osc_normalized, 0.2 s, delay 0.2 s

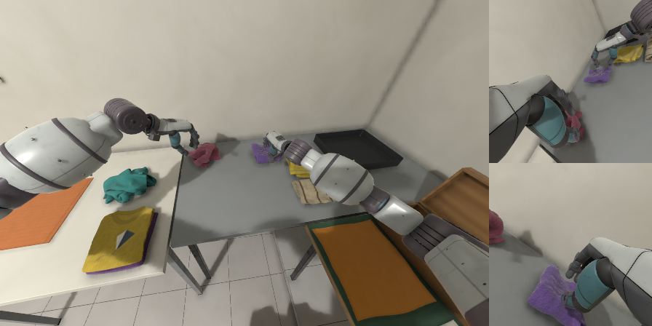R 871 -260 890, 50 5 -87, 86 9 50, 29, tips 21 33 153, 30 82 155, 5 83 154. L 788 116 1007, 13 -12 -98, -70 69 -18, 25, tips 22 -35 153, 30 -81 154, 6 -80 154. Base. Head -10 42. Camera 213 -15 1415, 73 -13 -67, -17 -98 0

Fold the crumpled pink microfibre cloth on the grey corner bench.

[0.006, 0.080, 0.091, -0.023, 0.092, 0.039, 0.51, 0.000, 0.000, 0.000, 0.000, 0.000, 0.000, 0.000, 0.000, 0.000, 0.000, 0.000, 0.000, 0.000, 0.000, 0.000, 0.59, 0.000, 0.000, 0.000, 0.000, 0.000, 0.000, 0.000, 0.000, 0.000, 0.000, 0.000, 0.000, 0.000, 0.000]
